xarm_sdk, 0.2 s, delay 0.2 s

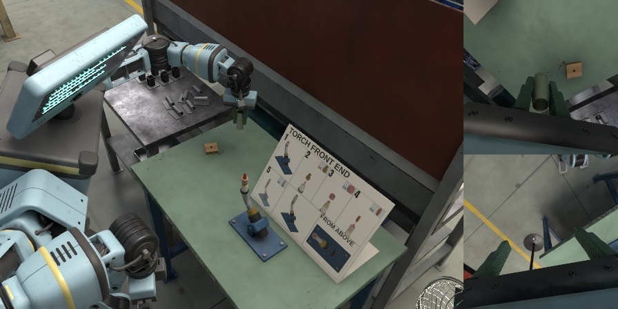R 278 -414 285, 0 0 -100, 0 100 0, 110. L 606 269 179, 1 0 -100, -93 38 -1, 25. Base. Camera 380 -843 1090, 13 71 -69, 99 -17 0
right.set_servo_cartesian([278.2, -413.8, 285.5, -180.0, 0.0, 180.0])
right.set_gripper_position(850)
left.set_servo_cartesian([605.5, 268.5, 179.2, -179.4, 0.0, -112.1])
left.set_gripper_position(195)
base.move(0.0, 0.0, 0.0)

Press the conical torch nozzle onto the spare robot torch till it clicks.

right.set_servo_cartesian([278.1, -413.9, 285.5, -180.0, 0.0, 180.0])
left.set_servo_cartesian([593.0, 179.4, 224.1, -179.5, -0.2, -112.1])
left.set_gripper_position(2)
base.move(-0.1, 0.2, 0.0)
